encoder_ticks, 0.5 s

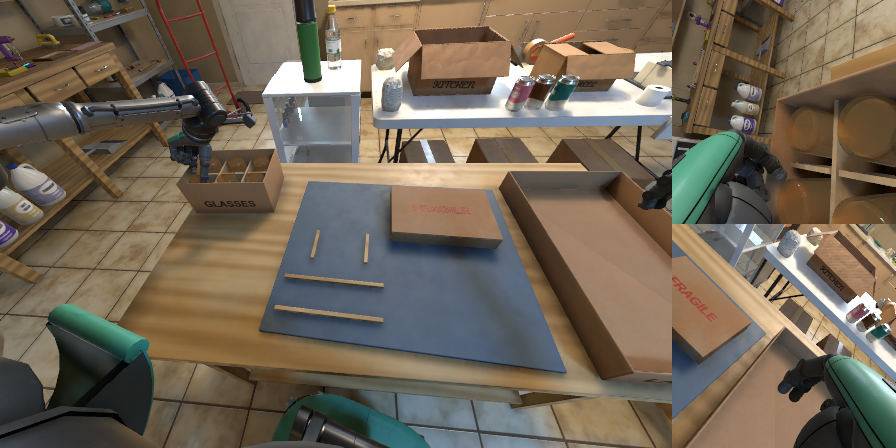R joints 107 85 -89 113 90 -61 8, 504 -324 204, 0 0 -100, 93 38 0, 68, tips 15 6 124, 23 88 125, 7 88 126, -10 40 66, -21 39 60. L joints 118 65 -124 81 59 -87 74, 504 559 100, -37 18 -91, -46 -89 1, 33, tips 15 -14 125, 15 -79 126, 6 -43 73, -10 -41 65, -21 -39 58. Torso joints 209. Base. Head 20 40. Camera 151 29 474, 60 26 -75, 34 -94 -6
3268,3010,1039,3336,3068,1350,2137,68,15,6,124,23,88,125,7,88,126,-10,40,66,-21,39,60,3387,2791,633,2974,2719,1057,2887,33,15,-14,125,15,-79,126,6,-43,73,-10,-41,65,-21,-39,58,209,0,0,2048,2275,2503

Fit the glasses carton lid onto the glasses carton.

3236,2914,1030,3266,3078,1389,2092,72,15,3,124,23,90,125,7,91,125,-10,40,67,-21,39,60,3420,2786,696,3086,2735,952,2948,48,15,-4,125,15,-90,126,6,-44,74,-10,-40,66,-21,-39,59,209,0,0,2048,2274,2503
